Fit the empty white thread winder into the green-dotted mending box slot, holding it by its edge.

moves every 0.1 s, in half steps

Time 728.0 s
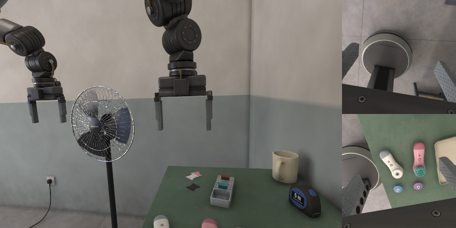C508 R509526365500600500599500484110e504421312 L387526421500600500599500484110e332430399

hold
R500496500 L500496500
R500486500e500486500 L500486500e500486500
R500472500e500472500 L498472500e500472500
R498458500e500460500 L498458500e498458500
R498448500e496452497 L498448500e498452498
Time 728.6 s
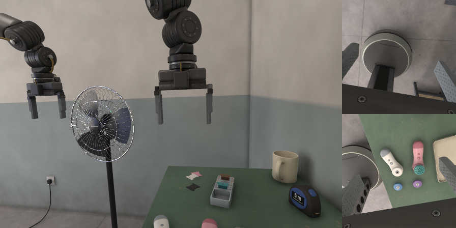C508 R510520365500600500599500484110e503416312 L387521421500600500599500484110e332425399

R498446500e496452497 L500448500e498452498
R500452500e498454498 L500452500e500454498
R500458500e500458500 L500458500e500458500
R500458500e500458500 L500458500e500458500
R500458500e500458500 L500458500e500458500
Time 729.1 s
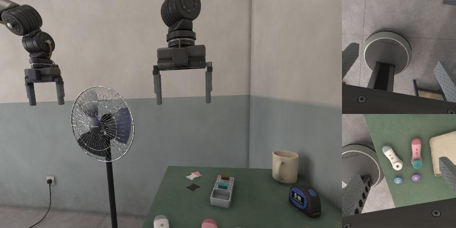C508 R510508365500600500599500484110e503404312 L387509421500600500599500484110e331414398

R498458500e500458500 L498458500e500458500
R498458500e500458500 L498458500e500458500
R500460500e502460500 L498460500e500460502
R500458500e500458500 L500458500e500458500
R500458500e500458500 L500458500e500458500
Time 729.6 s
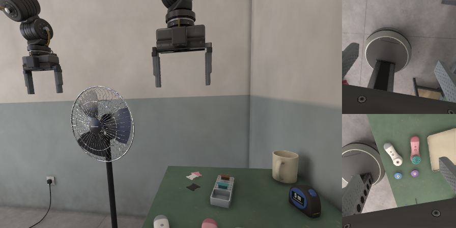C508 R509497365500600500599500484110e503393312 L387498421500600500599500484110e331403398

R500460500e500458500 L500460500e500458500
R498468498e504464503 L500468498e501464504
R498478498e506474503 L500480498e501474504
R500492500
hold
